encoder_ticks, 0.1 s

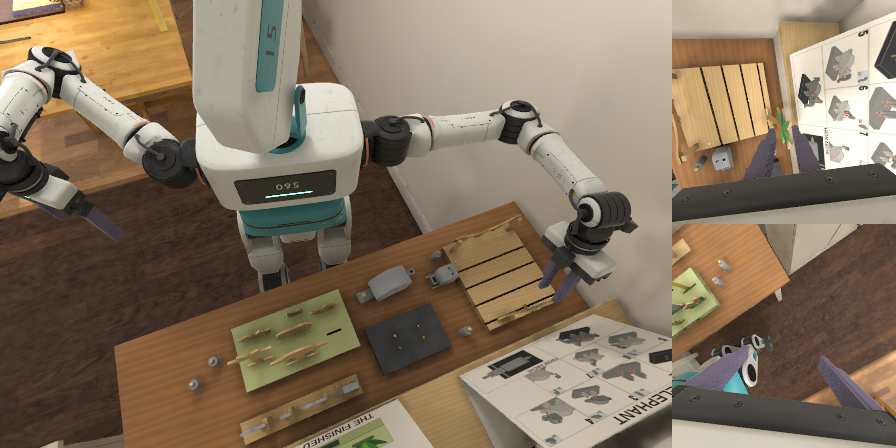R joints 70 138 -37 132 -51 107 -144, 130 -440 320, 0 0 -100, -48 -88 0, 128. L joints 97 96 -80 98 -93 88 -76, 407 576 230, 32 6 -95, 92 20 32, 30. Torso joints 383. Base. Camera 543 21 1008, -44 9 -90, 16 99 3
2846,3615,1631,3545,1466,3268,406,128,3150,3140,1133,3165,993,3048,1186,30,383,0,0,2048

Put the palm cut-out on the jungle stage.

2846,3615,1631,3545,1466,3268,406,128,3144,3047,1145,3061,996,3144,1174,30,383,0,0,2048
